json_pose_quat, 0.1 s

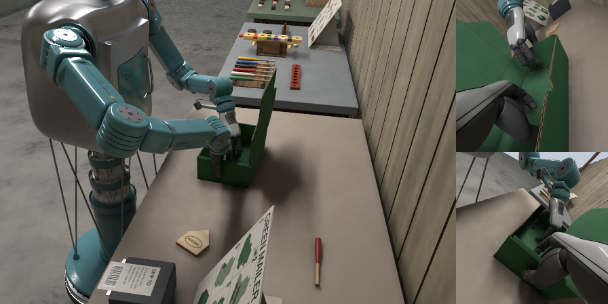R 434 -96 42, -1 0 -100, 9 100 0, 11, tips 14 35 123, 20 62 123, 0 60 127. L 432 58 18, 0 1 -100, -66 75 1, 40, tips 15 -19 124, 21 -73 125, 4 -74 126. Base. Camera 669 -1133 777, -17 83 -53, 98 22 3
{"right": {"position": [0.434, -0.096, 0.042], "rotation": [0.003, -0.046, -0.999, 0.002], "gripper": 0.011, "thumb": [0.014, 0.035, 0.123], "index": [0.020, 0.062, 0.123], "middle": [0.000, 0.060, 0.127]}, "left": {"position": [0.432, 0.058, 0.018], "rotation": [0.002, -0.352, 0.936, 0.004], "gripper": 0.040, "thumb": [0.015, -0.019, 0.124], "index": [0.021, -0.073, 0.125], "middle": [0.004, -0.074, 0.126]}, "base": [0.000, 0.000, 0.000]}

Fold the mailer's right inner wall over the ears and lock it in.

{"right": {"position": [0.437, -0.092, 0.043], "rotation": [0.001, -0.048, -0.999, -0.002], "gripper": 0.000, "thumb": [0.019, 0.066, 0.109], "index": [0.020, 0.058, 0.121], "middle": [0.005, 0.040, 0.117]}, "left": {"position": [0.425, 0.062, -0.004], "rotation": [-0.011, -0.349, 0.936, 0.031], "gripper": 0.047, "thumb": [0.015, -0.020, 0.124], "index": [0.023, -0.084, 0.127], "middle": [0.003, -0.078, 0.126]}}
